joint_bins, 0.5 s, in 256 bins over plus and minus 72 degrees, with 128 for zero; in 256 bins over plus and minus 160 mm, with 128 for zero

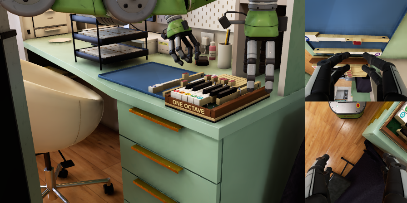R joints -32 29 41 38 128 137 70, 553 94 176, 0 0 -100, 0 100 0, 126, tips 18 -74 147, 18 74 147, -18 74 147, -18 -74 147. L joints 68 3 51 46 77 -134 -139, 353 567 98, 36 -28 -89, 60 80 0, 29, tips 18 23 147, 18 -22 146, -18 -23 147, -18 23 147. Torso joints 687. Base. Camera 472 -701 407, -19 92 -35, 98 19 -3

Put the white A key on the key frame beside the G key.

128 128 128 128 128 128 128 255 128 128 128 128 128 128 128 128 128 128 128 128 129 129 124 128 126 131 125 63 128 130 128 128 127 128 128 126 128 128 130 129 128 128 128 128
